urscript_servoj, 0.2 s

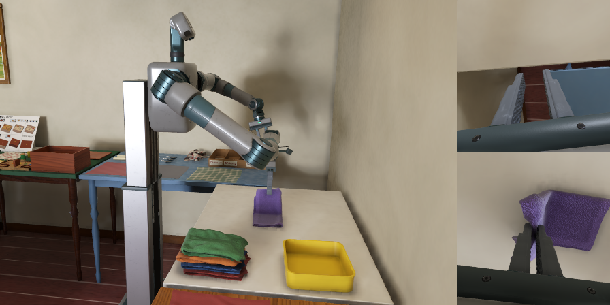R joints 57 15 -86 103 -122 89 86, 482 34 896, 0 5 -100, 0 -100 -5, 8. L joints 64 89 -86 121 80 -53 -58, 458 464 1011, 25 -21 -95, -97 0 -26, 30. Torso joints 870. Base. Camera 453 -1702 1472, -9 97 -22, 99 10 2
servoj([1.0004, 0.2556, -1.4976, 1.7920, -2.1284, 1.5588, 1.5028]) # right
rq_move(238) # right
servoj([1.1207, 1.5506, -1.4998, 2.1141, 1.3920, -0.9205, -1.0127]) # left
rq_move(195) # left
set_torso([0.870])
set_base([0.000, 0.000, 0.0000])

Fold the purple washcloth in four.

servoj([0.9876, 0.2977, -1.4829, 1.8153, -2.1242, 1.5218, 1.4794]) # right
rq_move(246) # right
servoj([1.1211, 1.5501, -1.4995, 2.1156, 1.3906, -0.9215, -1.0107]) # left
